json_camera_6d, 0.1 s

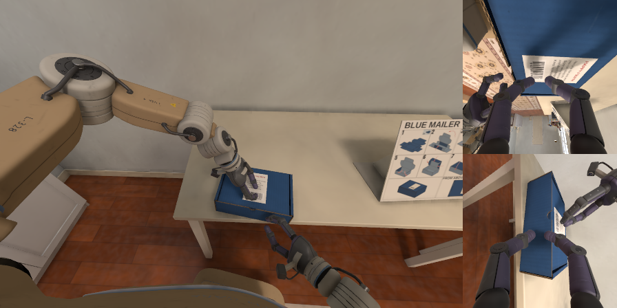R 114 215 517, -50 -31 81, 10 -95 -31, 14, tips 0 -16 146, 0 15 146. L 77 119 563, 50 62 60, 11 -73 67, 16, tips 0 16 146, 0 -16 147. Base. Camera 1379, 0 -68 -74
{"right": {"position": [0.114, 0.215, 0.517], "rotation": [-0.861, 0.072, -0.503, 0.100, -0.947, -0.306], "gripper": 0.014, "thumb": [0.000, -0.016, 0.146], "index": [0.000, 0.015, 0.146]}, "left": {"position": [0.077, 0.119, 0.563], "rotation": [-0.858, 0.268, 0.438, 0.113, -0.734, 0.670], "gripper": 0.016, "thumb": [0.000, 0.016, 0.146], "index": [0.000, -0.016, 0.147]}, "base": [0.000, 0.000, 0.000]}

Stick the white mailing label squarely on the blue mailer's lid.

{"right": {"position": [0.116, 0.225, 0.529], "rotation": [-0.861, 0.071, -0.504, 0.100, -0.947, -0.304], "gripper": 0.014, "thumb": [0.000, -0.016, 0.145], "index": [0.000, 0.015, 0.146]}, "left": {"position": [0.076, 0.126, 0.567], "rotation": [-0.858, 0.268, 0.437, 0.114, -0.731, 0.673], "gripper": 0.017, "thumb": [0.000, 0.016, 0.147], "index": [0.000, -0.016, 0.148]}, "base": [0.000, 0.000, 0.000]}
